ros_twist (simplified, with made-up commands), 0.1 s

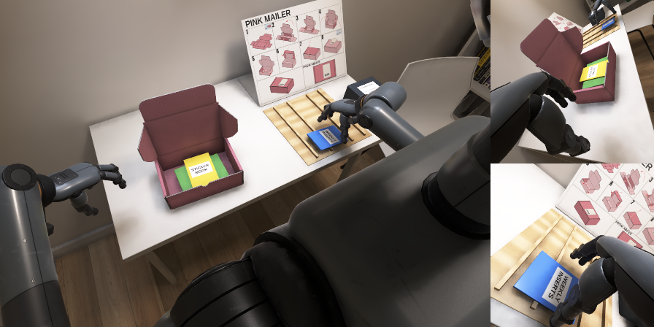R 451 -328 835, 0 6 -100, 100 -2 0, 96, tips 17 -9 123, 29 103 124, 6 103 125, -18 103 121. L 477 364 937, 8 -13 -99, -47 87 -15, 65, tips 16 -6 123, 27 -88 125, 6 -88 124, -13 -40 66. Base. Camera 42 225 1501, 52 -28 -81, -48 -88 0

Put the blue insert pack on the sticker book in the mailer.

right_twist: {linear: {x: -0.001, y: 0.005, z: -0.089}, angular: {x: 0.01, y: -0.03, z: 0.04}}
right_gripper: {position: 0.096}
right_thumb: {thumb_x: 0.000, thumb_y: 0.000, thumb_z: 0.000}
right_index: {index_x: 0.000, index_y: 0.000, index_z: 0.000}
right_middle: {middle_x: 0.000, middle_y: 0.000, middle_z: 0.000}
right_ring: {ring_x: 0.000, ring_y: 0.000, ring_z: 0.000}
left_twist: {linear: {x: 0.000, y: 0.000, z: 0.000}, angular: {x: 0.00, y: 0.00, z: 0.00}}
left_gripper: {position: 0.066}
left_thumb: {thumb_x: 0.000, thumb_y: 0.000, thumb_z: 0.000}
left_index: {index_x: 0.000, index_y: 0.000, index_z: 0.000}
left_middle: {middle_x: 0.000, middle_y: 0.000, middle_z: 0.000}
left_ring: {ring_x: 0.000, ring_y: 0.000, ring_z: 0.000}
cmd_vel: {linear: {x: 0.000, y: 0.000}, angular: {z: 0.00}}
